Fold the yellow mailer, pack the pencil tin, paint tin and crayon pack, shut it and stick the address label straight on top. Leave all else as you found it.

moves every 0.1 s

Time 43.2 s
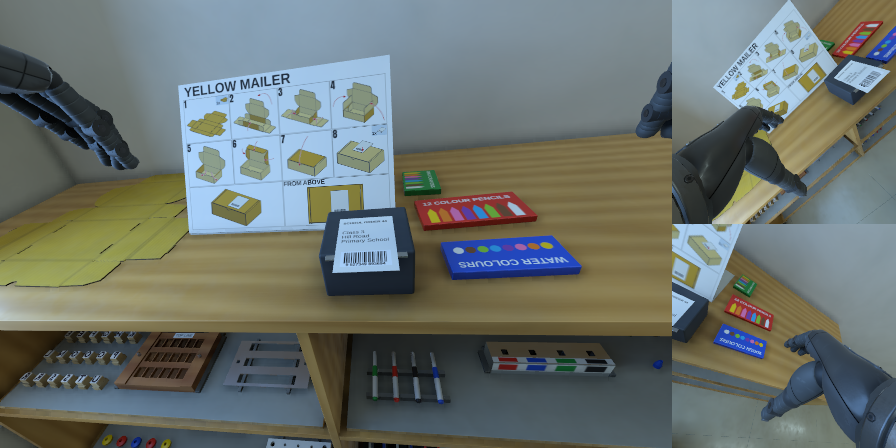C532 R561525296500600500531500595096t515488623i521606624m504606625r487607622l472604602e607512225 L439520307500600500469500405096t515512623i521394624m504394625r487393622l472396602e380529267 E520511

R501499499 L501499499
R500497498 L500497498
R500492497501500500500e499497502 L500492497e502497503
R499485496e499493501 L500485496501500500500e502492504
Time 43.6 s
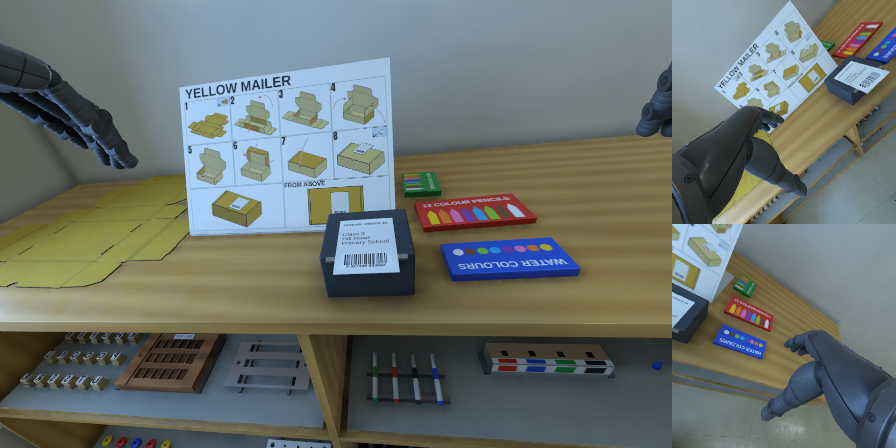C531 R561525297500600500531500595096t515488623i521606624m504606625r487607622l472604602e607513226 L439520307500600500469500405096t515512623i521394624m504394625r487393622l472396602e381530268 E520511

R500480496e498486499 L500480495e502486502
R500477496e496482498 L500477496501500500500e501481499
R500474497e495480498 L500474497e503478500
R500472498501500500500e494478498 L501472499e504476500
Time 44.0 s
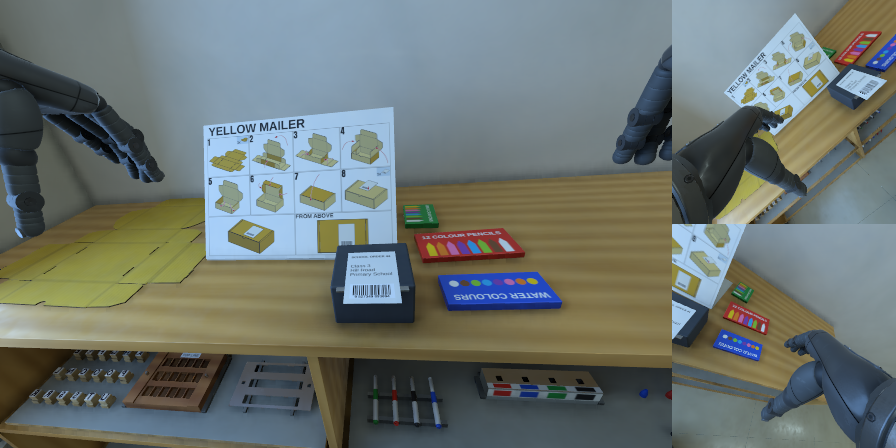C527 R564528303500600501532499595096t515488623i521606624m504606625r487607622l472604602e608519233 L442523315501600501468501405096t515512623i521394624m504394625r487393622l472396602e384535278 E520511

R501474499e495477496 L501474499e502477498
R501475499e495477495 L501475499e501477497
R501476499e495477495 L500476498501500500500e501477496
R500478499e495478495 L500477499e500478496
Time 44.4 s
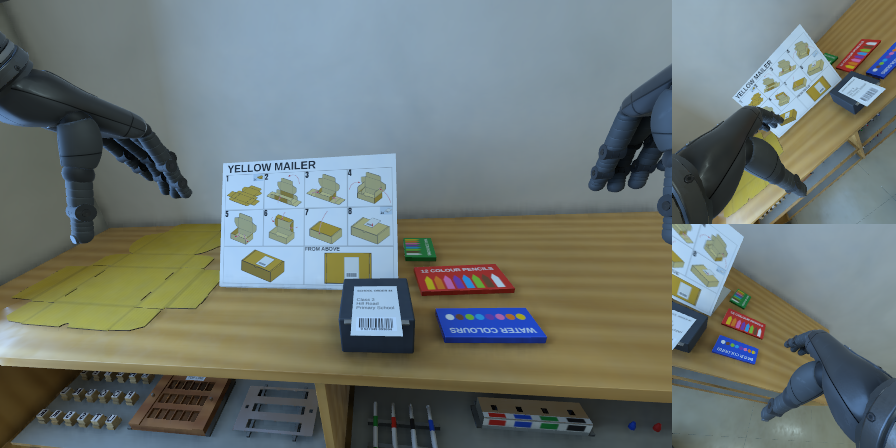C524 R567531311500600501532499595096t515488623i521606624m504606625r487607622l472604602e609523238 L445527324500600501468501405096t515512623i521394624m504394625r487393622l472396602e388539286 E520510

R501481499e496479495 L501479499e499479495
R501479499e495479496 L501478499e501479496
R501480499e495480496 L501480499e501480497
R501482499e496481496 L501482499e500482497
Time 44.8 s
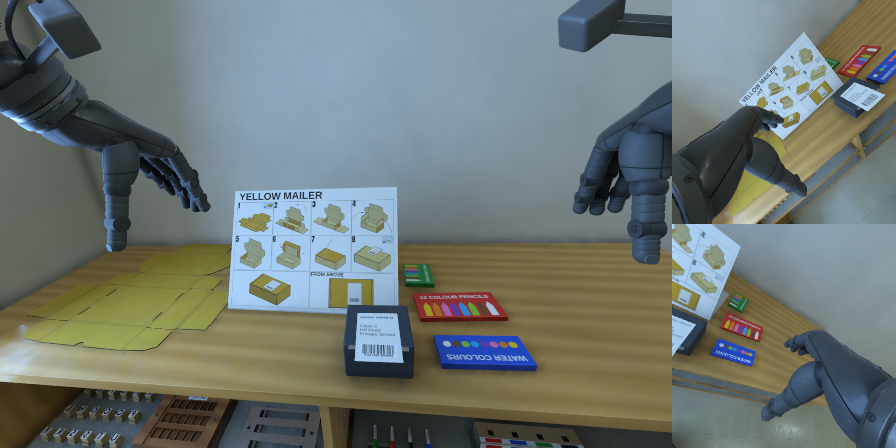C521 R570535318500600501533499594096t515488623i521606624m504606625r487607622l472604602e609525243 L448530331501600501467501406096t515512623i521394624m504394625r487393622l472396602e391542292 E520511

R501480499e496480497 L501480499e501480497
R500477499e495477497 L501477499e502477497
R500475499500500500500e494475496 L501475499e502475497
R501476499e494475496 L501475499500500500500e502476497
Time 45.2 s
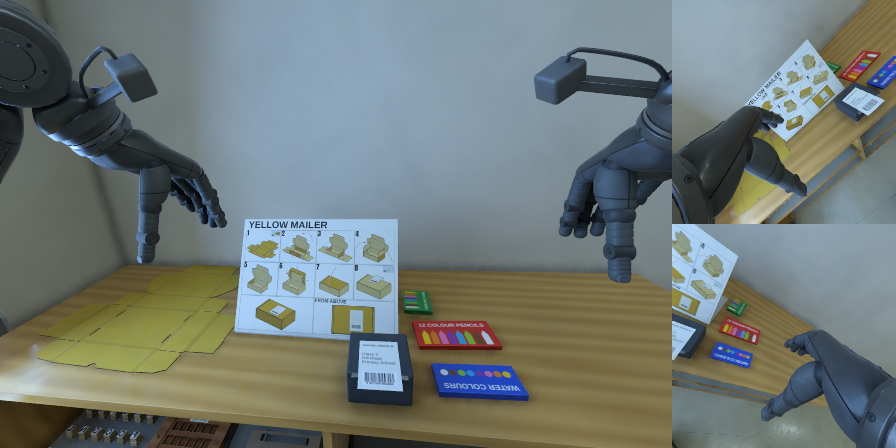C518 R573538325500600501533499594096t515488623i521606624m504606625r487607622l472604602e610527248 L451534338501600501467502406096t515512623i521394624m504394625r487393622l472396602e394544297 E520510

R502479500e495478496 L501478499e502478497
R501481500e496481497 L501480500e502481498
R501480500e496481498 L501480500e502481499
R501477499500500500500e496478497 L501477500500500500500e503478499
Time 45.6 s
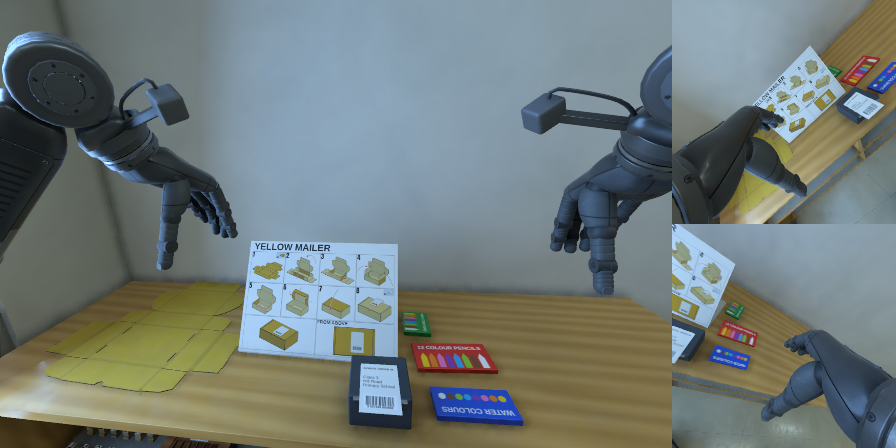C515 R575541332500600501533499594096t515488623i521606624m504606625r487607622l472604602e610531253 L453536345501600501467501406096t515512623i521394624m504394625r487393622l472396602e397548303 E520511

R501477499e496477497 L501476499e503477498
R501478499e496477497 L501477499e503478499
R501478500e496477498 L501477499e504479500
R501477500e496477498 L501477500e504479500
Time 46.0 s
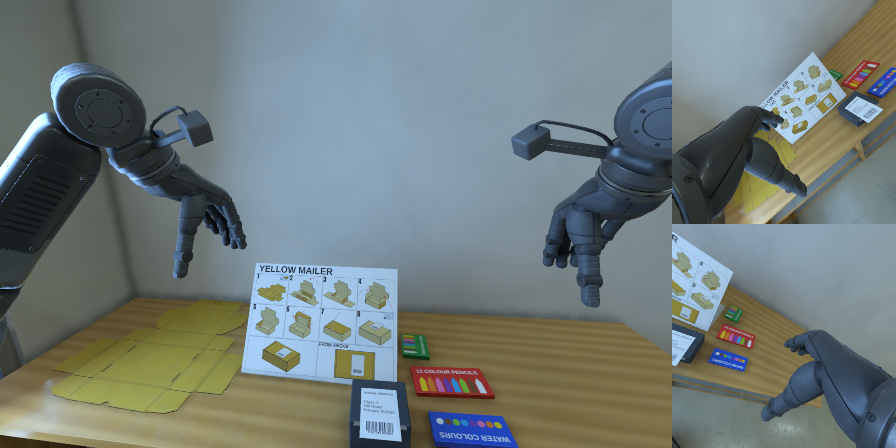C513 R577543338500600501533499594096t515488623i521606624m504606625r487607622l472604602e611533257 L455538351501600501467501406096t515512623i521394624m504394625r487393622l472396602e400550308 E520510

R501479500e497479498 L501478500500500501500e504480501
R501483499499500500500e498481498 L501482500e503482500
R501487499e499485499 L501487499e502488501
R501492499 L501492499499500500500e504494503
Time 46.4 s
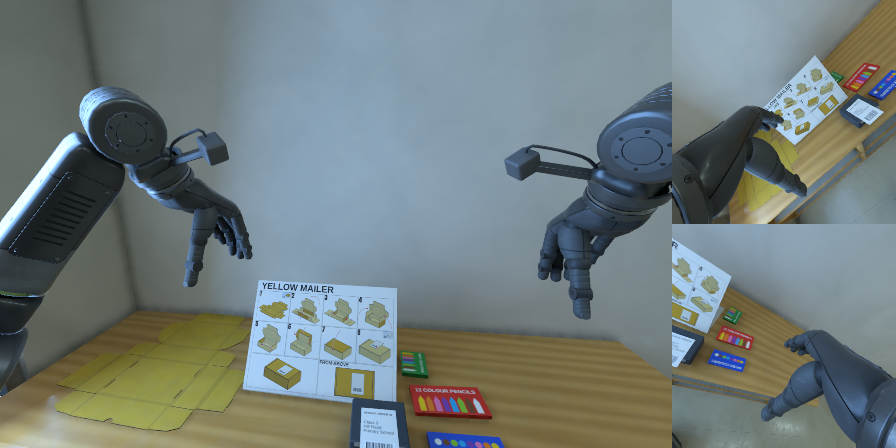C512 R579546341500600500534500594096t515488623i521606624m504606625r487607622l472604602e611534260 L457542355500600500467500406096t515512623i521394624m504394625r487393622l472396602e402553312 E520510

R501496499 Le505499504
hold
hold
hold
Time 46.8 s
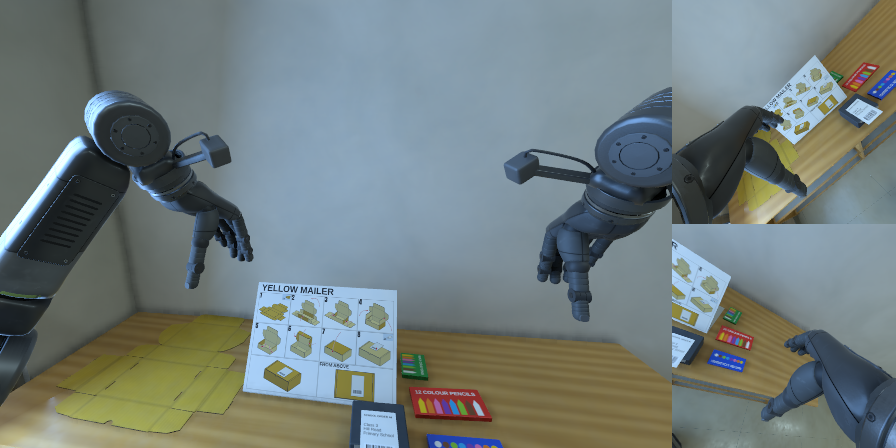C512 R579547342500600500533500594096t515488623i521606624m504606625r487607622l472604602e611534260 L457542355500600499467499406096t515512623i521394624m504394625r487393622l472396602e403553313 E520511

R500498497
E500501
E492514
E477542
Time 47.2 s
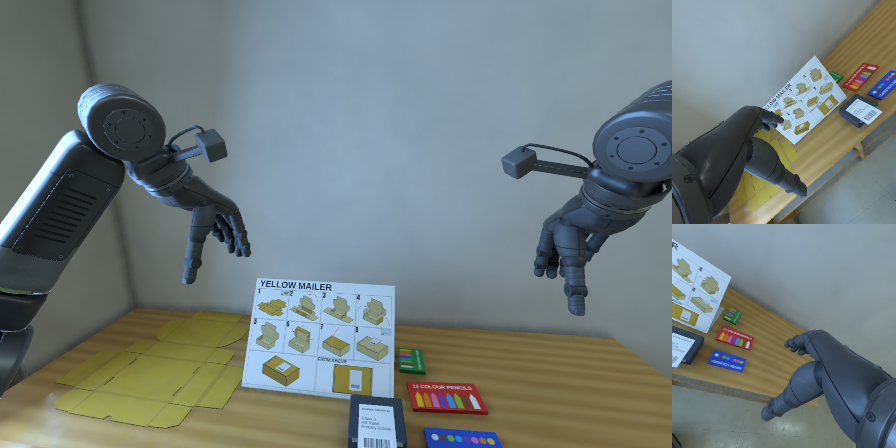C513 R577546343500600500532500595096t515488623i521606624m504606625r487607622l472604602e610533261 L455541354500600499468499405096t515512623i521394624m504394625r487393622l472396602e402553311 E519512

E459576
E445602
E439611
E445600
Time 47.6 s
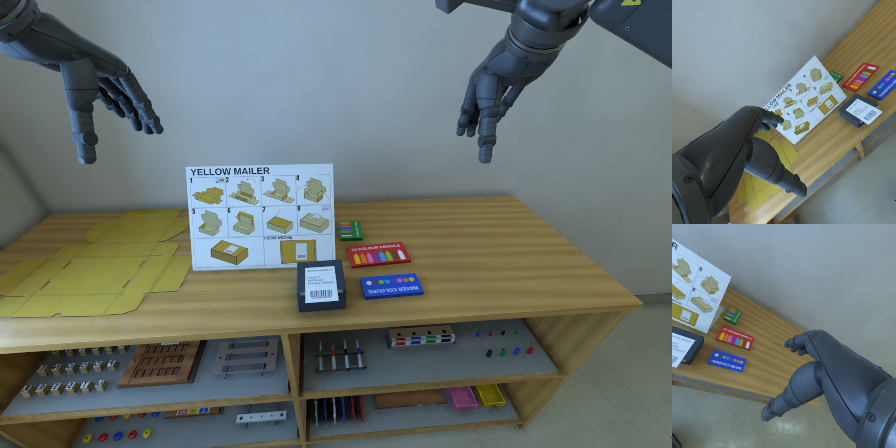C537 R549536357500600500510500599096t515488623i521606624m504606625r487607622l472604602e600523286 L427531341500600499490499400096t515512623i521394624m504394625r487393622l472396602e386543287 E506536

E461571
hold
hold
hold
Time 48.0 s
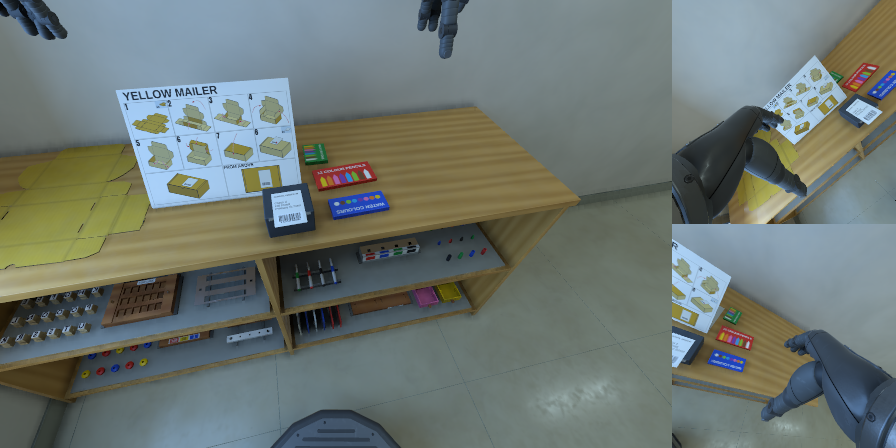C548 R536532363500600500500500600096t515488623i521606624m504606625r487607622l472604602e593519297 L416527335500600499500499400096t515512623i521394624m504394625r487393622l472396602e380539277 E500547

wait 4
L502499499
L502502501
L503507505501499501500
L504512509e501508504
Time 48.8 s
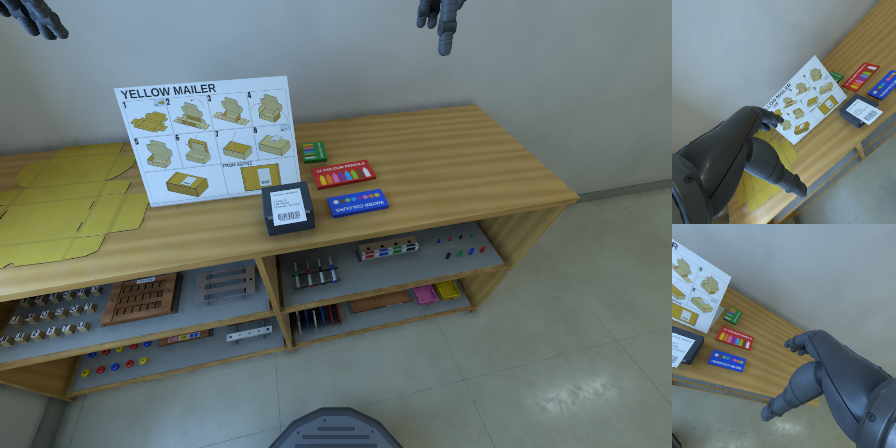C548 R536532363500600500500500600096t515488623i521606624m504606625r487607622l472604602e593519297 L417528336500600500501500400096t515512623i521394624m504394625r487393622l472396602e380539277 E500547

L506518512502498502500e502514507
L508524515502498502500e502518508
L509529518502498503500e503521508
L511534519503499503500e503523507
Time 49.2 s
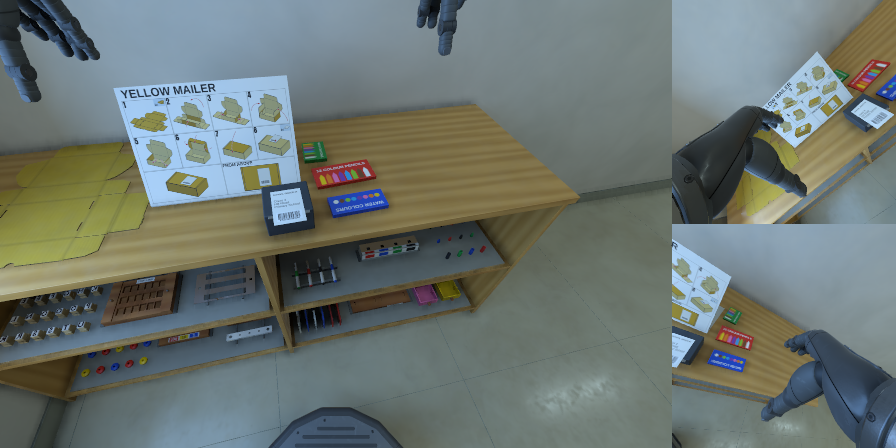C548 R536532363500600500500500600096t515488623i521606624m504606625r487607622l472604602e593519297 L419538342497600502503502400096t515512623i521394624m504394625r487393622l472396602e381545280 E500547

L512539519503499503500e503529507
L513542518504499503500e503531505
L514547517504499502500e504535504
L516547515505500502500e503536501
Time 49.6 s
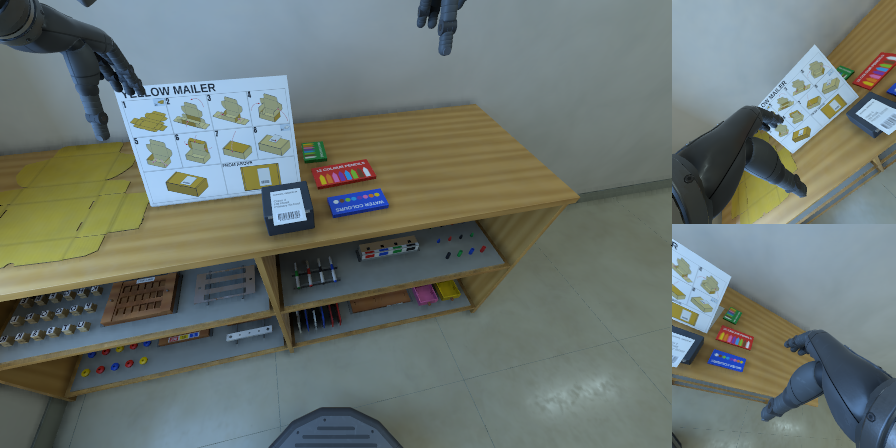C548 R536532363500600500500500600096t515488623i521606624m504606625r487607622l472604602e593519297 L423555350493600507504507400096t515512623i521394624m504394625r487393622l472396602e382558282 E500547

L516549511506500502500e504539498
L517549507506500501500e504541495
L517548504506501500500e504540492
L518548500506502500500e504540489
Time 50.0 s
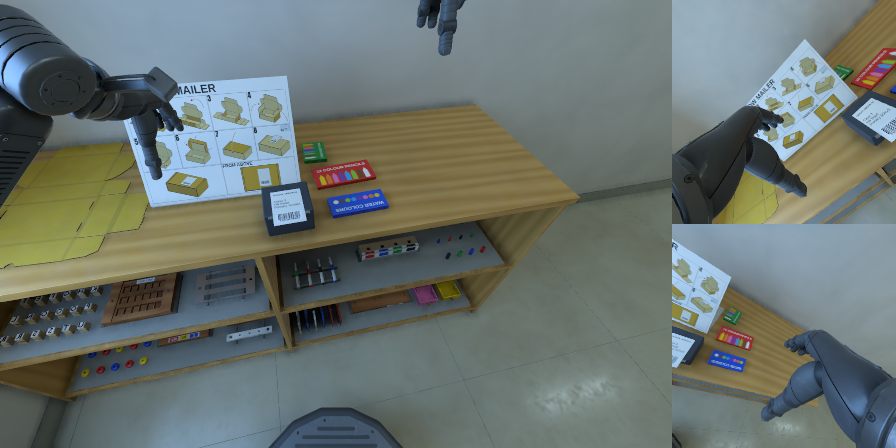C548 R536532363500600500500500600096t515488623i521606624m504606625r487607622l472604602e593519297 L430575354492599514504515401096t515512623i521394624m504394625r487393622l472396602e384574280 E500547

R501499499 L518545496507502499500e504540485
L517540492507502498500e504536482
L516537489506502498500e504535480
L515533488506501498500e505532480
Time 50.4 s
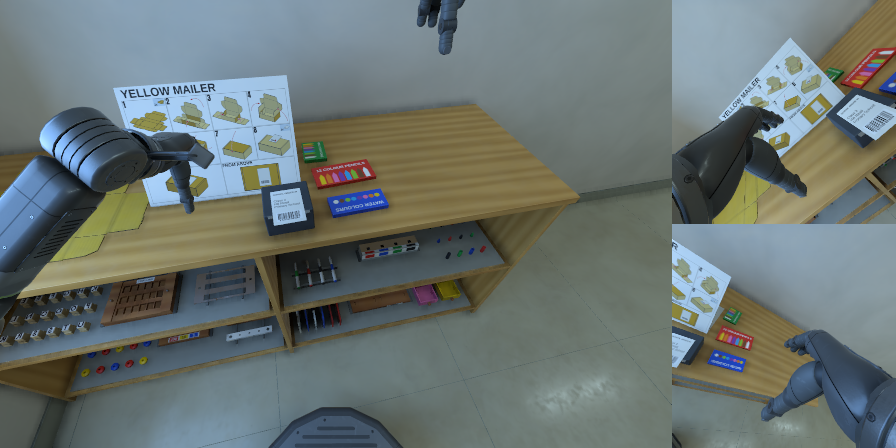C548 R536532363500600500500500600096t515488623i521606624m504606625r487607622l472604602e593519297 L436592352494597524501524403096t515512623i521394624m504394625r487393622l472396602e385589273 E500547

L514528487505501498500e505528480
L512524486505501498500e503524480
L510520486504501498500e503521480
L509516487504501498500e503517482
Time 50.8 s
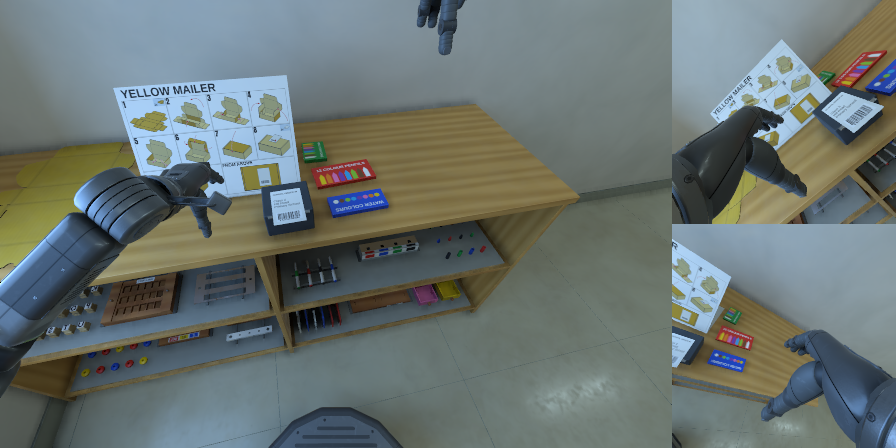C548 R536532363500600500500500600096t515488623i521606624m504606625r487607622l472604602e593519297 L441603348497595530501530405096t515512623i521394624m504394625r487393622l472396602e387599265 E500547

L507511489503501498500e502513485
L506509491502501499500e501510488
L504506493502500499500e501507492
Le501504495
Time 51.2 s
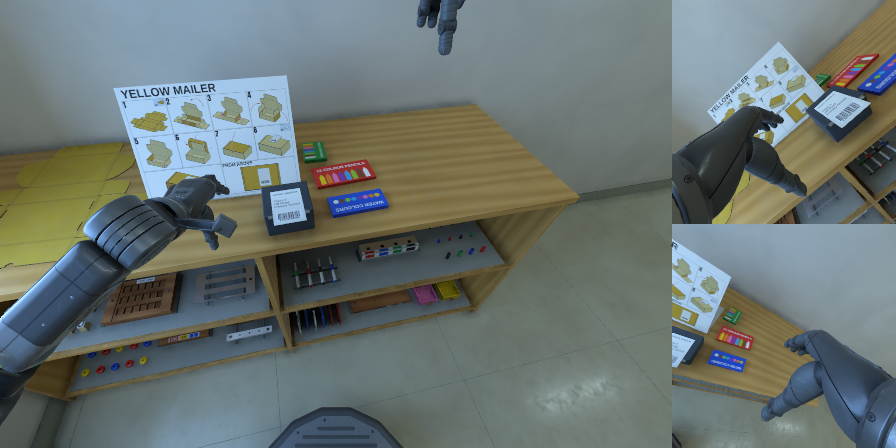C548 R536532363500600500500500600096t515488623i521606624m504606625r487607622l472604602e593519297 L444607344500594534501534406096t515512623i521394624m504394625r487393622l472396602e387603260 E500547

L501500497
hold
hold
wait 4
L501498498
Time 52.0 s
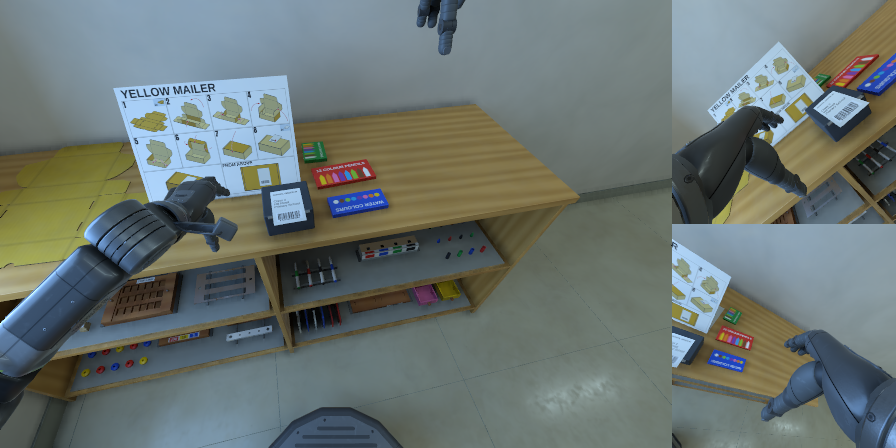C548 R536532363500600500500500600096t515488623i521606624m504606625r487607622l472604602e593519297 L444607344500594534501534406096t515512623i521394624m504394625r487393622l472396602e388604260 E500547

hold
hold
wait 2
R499500498500500501500
R496501498499500503500
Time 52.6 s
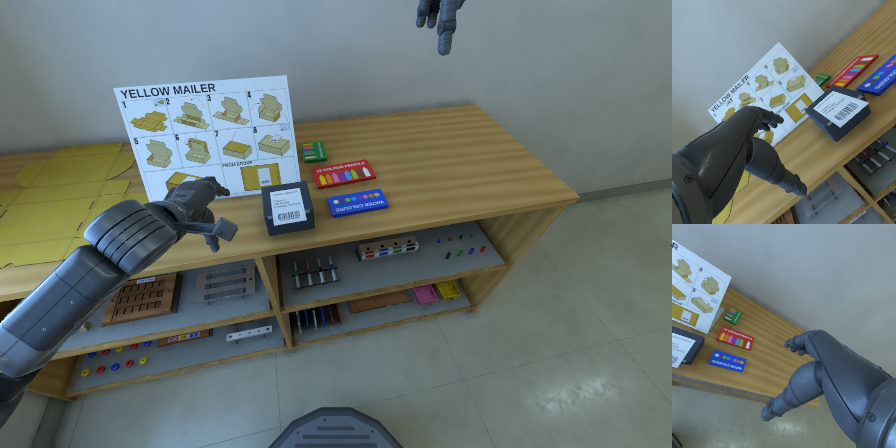C548 R536532363500600500500500600096t515488623i521606624m504606625r487607622l472604602e593519297 L444607344500594534501534406096t515512623i521394624m504394625r487393622l472396602e388604260 E500547

R492503497497499506500
R488506496495499509500
R484508495493499512500
R479509493491499514500
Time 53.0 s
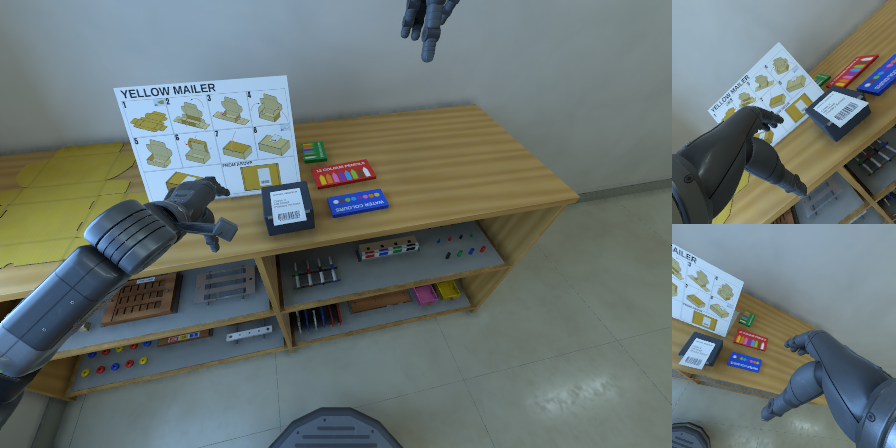C548 R529535361486599492498508600096t515488623i521606624m504606625r487607622l472604602e593522298 L444607344500594534501534406096t515512623i521394624m504394625r487393622l472396602e388604260 E500547

R475509491490499517500
R471508489488500520500
R470507488485500523500e499516507
R468505486482500525500e499518507
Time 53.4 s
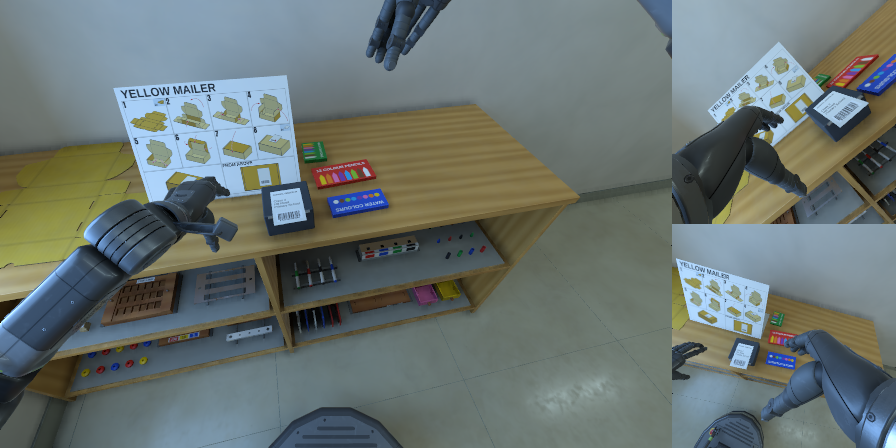C548 R516538357459588474493525597096t515488623i521606624m504606625r487607622l472604602e592527301 L444607344500594534501534406096t515512623i521394624m504394625r487393622l472396602e388604260 E500547

R467501485478501527500e497520508
R467495484475502529500e497523508
R468490483472502531500
R472484484469503532500
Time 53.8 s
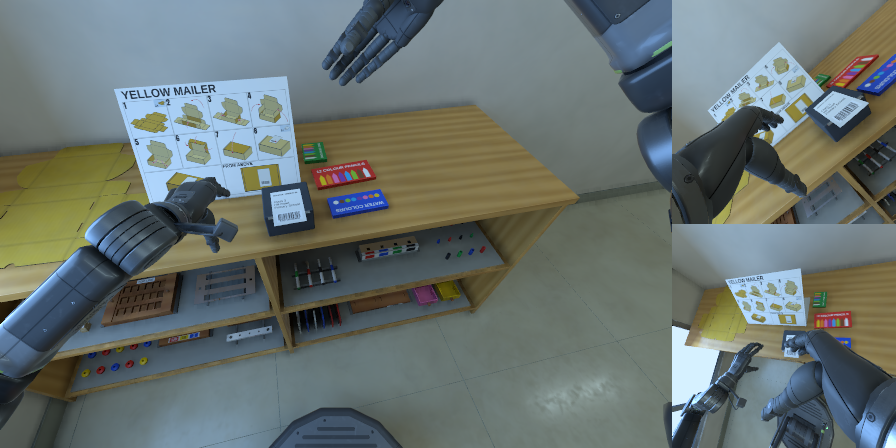C548 R501535350429550450479552583096t515488623i521606624m504606625r487607622l472604602e590537305 L444608344500594534501534406096t515512623i521394624m504394625r487393622l472396602e388604260 E500547

R477478487466503533500
R484471492462504535500
R491463499458505537500e499533504
R499455507454506538500e502530501
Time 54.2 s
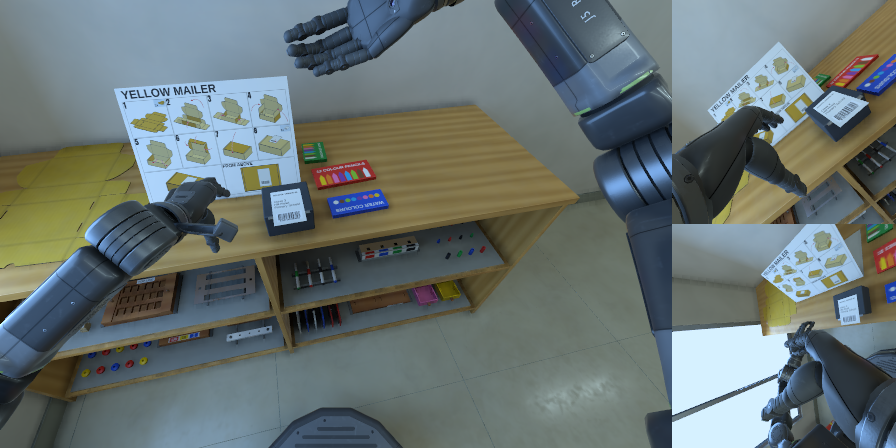C548 R495520348418482446452572549096t515488623i521606624m504606625r487607622l472604602e589550307 L444607344500594534501534406096t515512623i521394624m504394625r487393622l472396602e388604259 E500547

R507452515455509537500e505527499
R513454519458511533500e509523496
R516459520462511528500e511517494
R519465519464510526500e514510493
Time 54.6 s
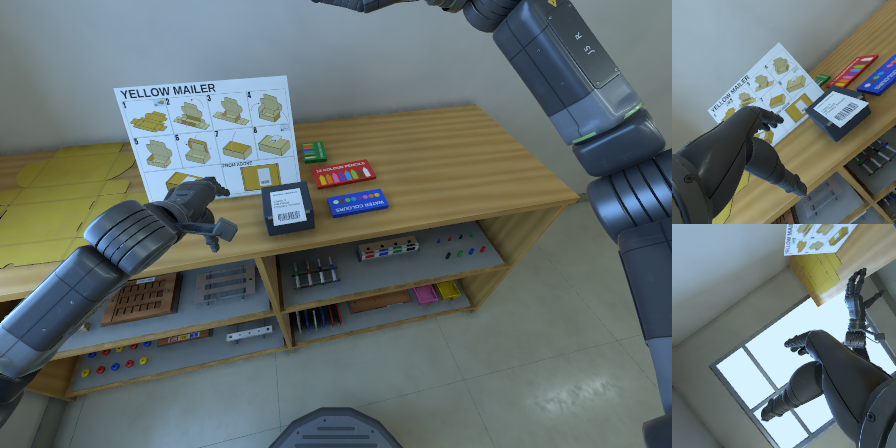C548 R500500357434427485425564518096t515488623i521606624m504606625r487607622l472604602e592558306 L444607344500594534501534406096t515512623i521394624m504394625r487393622l472396602e387604260 E500547

R520471519466510524500
R523477518467509523500
R524482517467508523500
R526488515468508523500
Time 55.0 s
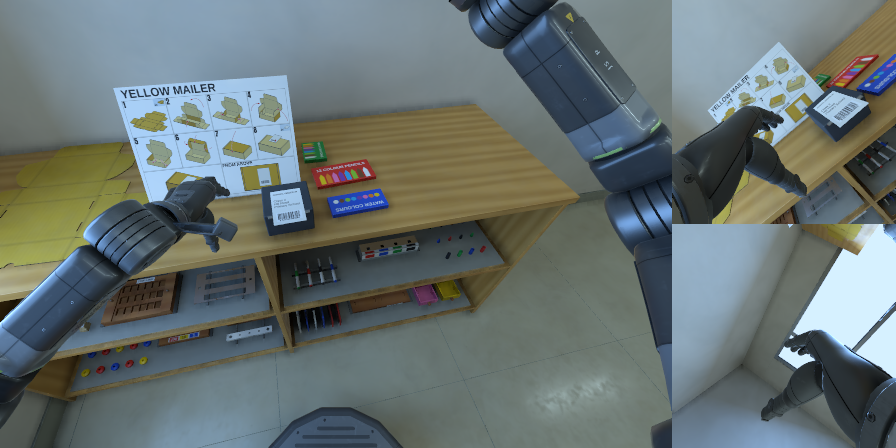C548 R510491367462413530409541502096t515488623i521606624m504606625r487607622l472604602e598561303 L444607344500594534501534406096t515512623i521394624m504394625r487393622l472396602e387604260 E500547

R528495514468507523500
R529501512468507523500
R530508511469506524500
R531513508469507525500e514503490
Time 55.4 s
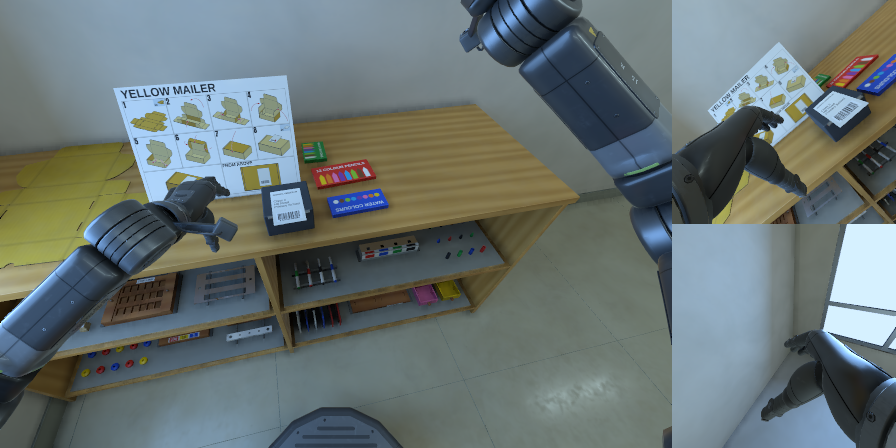C548 R523493374493428569400509500096t515488623i521606624m504606625r487607622l472604602e604561299 L444607344500594534501534406096t515512623i521394624m504394625r487393622l472396602e387604260 E500547

R531520506470507525500e514502490
R531525503471507525500e513501490
R530531500471507525500e512502490
R528536497471508525500e512502490
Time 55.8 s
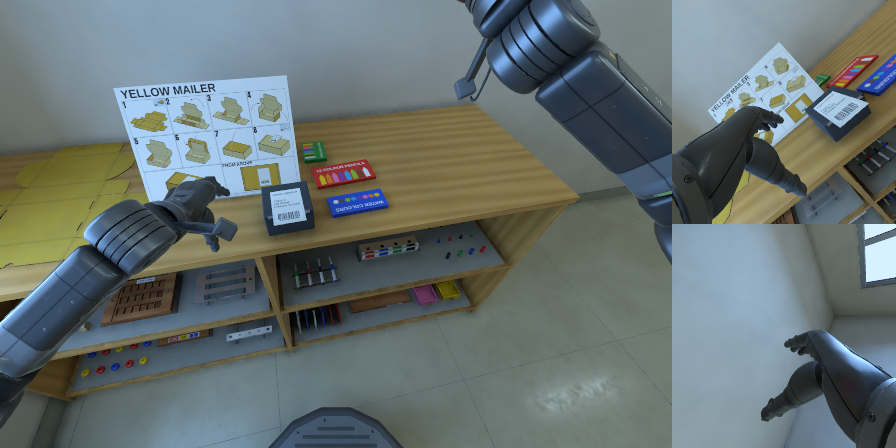C548 R536506376520463591403477512096t515488623i521606624m504606625r487607622l472604602e609563295 L444607344500594534501534406096t515512623i521394624m504394625r487393622l472396602e387604260 E500547

R525544495471508526500e510503491
R520555495468507529500e507506493
R512565494466506532500e503509496
R504571493465506533500e499511499
